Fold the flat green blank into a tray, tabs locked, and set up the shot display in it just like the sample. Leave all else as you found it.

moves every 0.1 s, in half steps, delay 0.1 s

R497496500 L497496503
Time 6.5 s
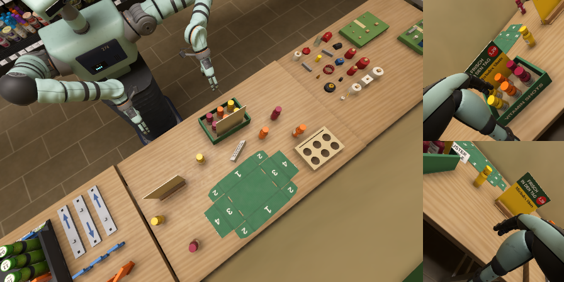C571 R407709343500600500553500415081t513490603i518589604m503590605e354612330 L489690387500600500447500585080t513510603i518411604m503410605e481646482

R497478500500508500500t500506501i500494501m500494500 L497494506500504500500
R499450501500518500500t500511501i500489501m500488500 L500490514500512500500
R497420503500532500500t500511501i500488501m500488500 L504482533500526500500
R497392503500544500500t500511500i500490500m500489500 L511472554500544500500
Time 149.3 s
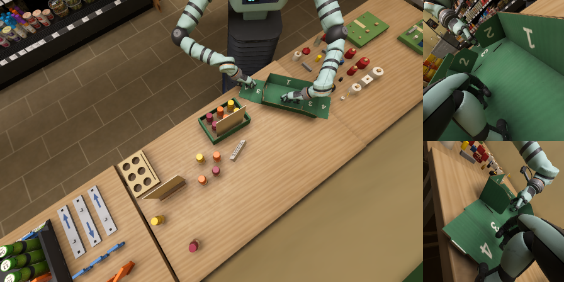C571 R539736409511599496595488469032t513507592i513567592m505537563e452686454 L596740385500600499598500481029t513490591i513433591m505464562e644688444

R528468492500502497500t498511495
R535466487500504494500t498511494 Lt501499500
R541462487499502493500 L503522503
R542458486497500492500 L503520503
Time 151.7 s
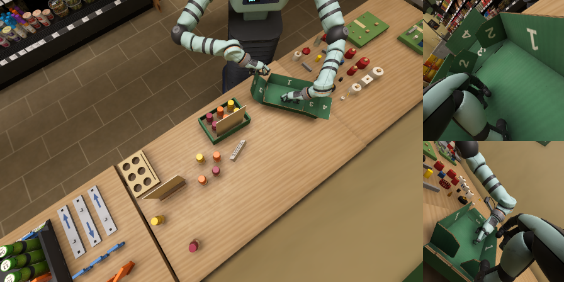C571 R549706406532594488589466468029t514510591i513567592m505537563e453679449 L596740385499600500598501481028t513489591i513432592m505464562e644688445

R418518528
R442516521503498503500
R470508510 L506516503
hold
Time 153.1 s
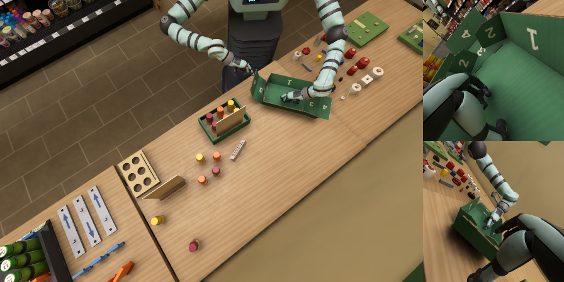C571 R533709411529595490589469468057t513492604i512587604m505537563e439676462 L596740385499600500598500481028t512489591i513432591m505464562e644688445

Lt501501500
R499504501t500502501i500497501
R493530504499502499500t500508501i500492501
R489558506497502494500t500514501i500488501
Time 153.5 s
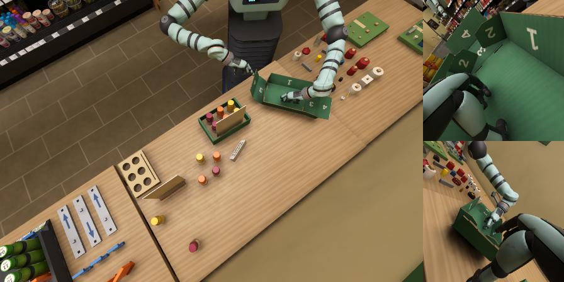C571 R533710412529595490589469468060t513490603i513588604m505537563e439676463 L596740385499600500598500481028t512489590i513432591m505464562e644688445

R501564501497500492500t500514500i500489500 Li499499502
R523550494497500492500t499511500
R550512485497500492500i500493499 L506516503
R571478478497500492500t500507500i500496500
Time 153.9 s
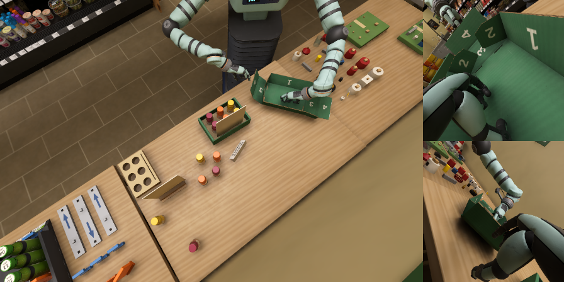C571 R533722412535593488587463468037t513505604i513574606m505537563e440685466 L596740385499600500598501481028t512489590i513432591m505464562e644688445

R574470478497500492500t500506500i500495500
R569478479497500492500t500504500i500496500
R562490480496500493500t500502500i500496500
R558500482496502493500t501512498i501487498m500500498 Lt502502501
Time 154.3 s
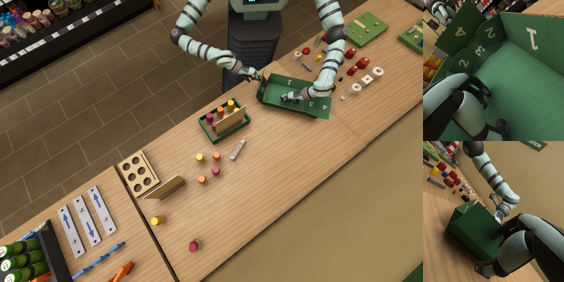C571 R548718407541590486585457469027t513512604i513567605m505537563e450689458 L596740385499600500598501481028t512489590i513432591m505464562e644688445

R551506483497502494500t502523495i502478495m500500497
R544510487499500499500t500499500i500503500m500499500 Li500500502
R533512490501500504500i499513502m500500501
R525512492503500511500i498520503
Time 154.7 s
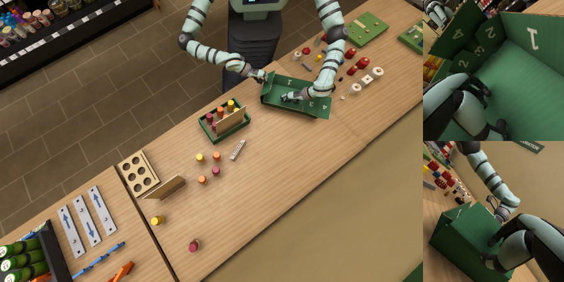C571 R559719403544588484583453470004t514526602i514550602m505537561e459693453 L596740385499600500598501481028t513489591i513432591m505464562e644688445

R521512493506500517500i499514501
R518512493507500521500i499510500 L506518503t501501500
R517514494510500524500 Li499499501
R516516496510502527500
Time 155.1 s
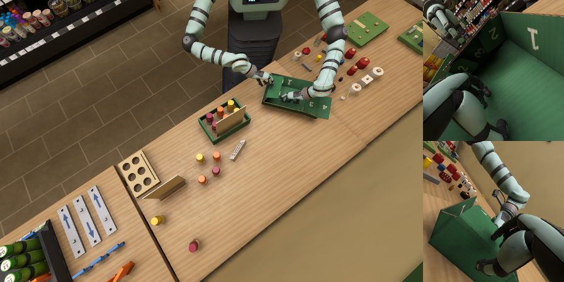C571 R563721402534593488588464468027t513514604i513569605m505537562e465691448 L596740385499600500598500481029t513489591i513432591m505464562e644688445

R513528496510500530500i500503501
R511538494510500530500
R508542494508500523500i501503502
Ri501503502 Lt503500500
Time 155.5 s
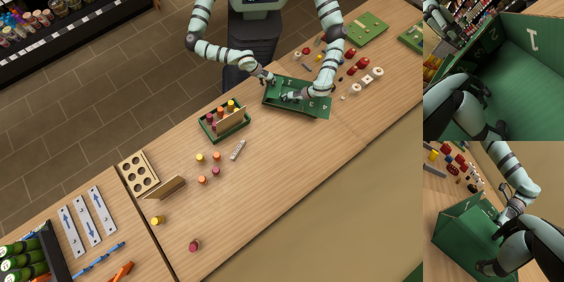C571 R565720401519598492592479467026t513513604i512568604m505537562e470685442 L595740386500600499598500481029t511490591i513433591m505464562e643688444

R504504493500500500500t500499500i501504502 L504504493
Lt504500500
Ri501504501 Lt503500500
Ri501504501
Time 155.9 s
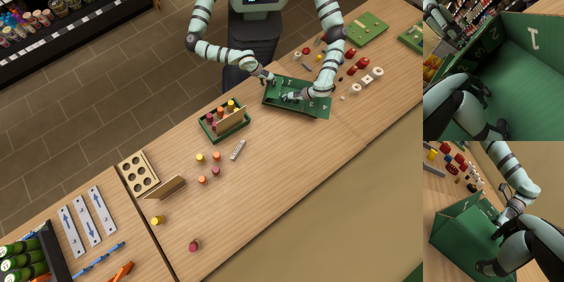C571 R565720400520598492592478467027t513513604i513567606m505537562e470685442 L596740385500600500598501481028t514489590i513432591m505464562e644688444

hold
L504508504t500501500
R503504500i500503500 L506516508t499501500
R504502501 L508522511i500499501
